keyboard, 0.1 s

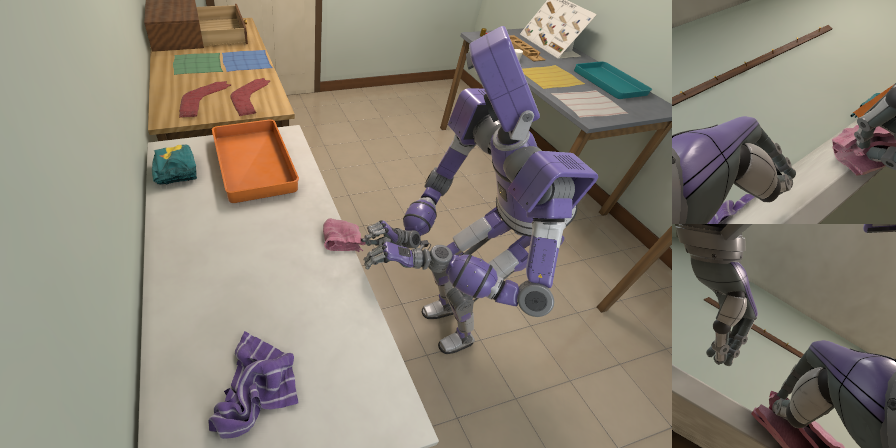R 151 1020 930, -92 9 -39, -8 -100 -4, 0, tips 16 40 123, 17 55 124, 6 45 63, -10 43 56. L 156 993 819, -79 62 0, 62 79 0, 0, tips 14 -43 123, 22 -51 126, 4 -50 125, -13 -51 122. Base. Camera 1034, 4 71 70, 100 -5 0

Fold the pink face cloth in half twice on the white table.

R> r2 s1
